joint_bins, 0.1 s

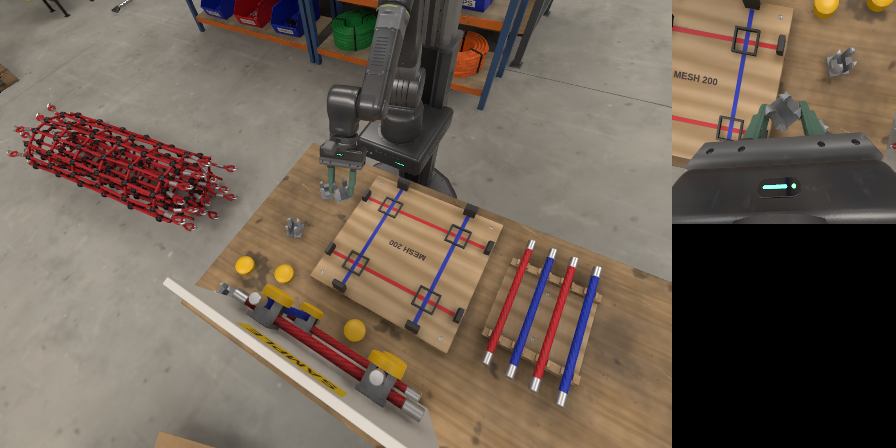R joints -13 14 111 3 27 -6, 486 35 116, 45 13 -88, 28 -96 1, 43. Torso joints 372. Base. Camera 887 381 817, -37 -37 -85, -54 83 -12

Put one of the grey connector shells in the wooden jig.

122 125 130 136 130 113 60 128 128 128 128
